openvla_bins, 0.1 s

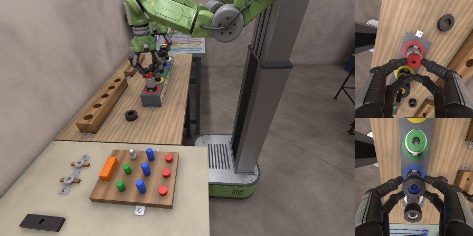R -87 -354 917, 7 77 64, -100 2 9, 41, tips 19 -29 146, 18 28 146, -18 27 146, -18 -27 146. L -123 -195 731, 5 77 64, -97 20 -16, 26, tips 19 21 146, 18 -21 146, -18 -5 141, -18 7 142. Base. Camera 1304, -7 -77 -64

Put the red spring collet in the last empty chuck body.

128 128 128 125 95 101 84 128 128 128 128 128 128 128 128 128 128 128 128 128 128 128 128 128 128 51 128 131 128 128 124 129 128 126 128 128 130 128 128 128 128
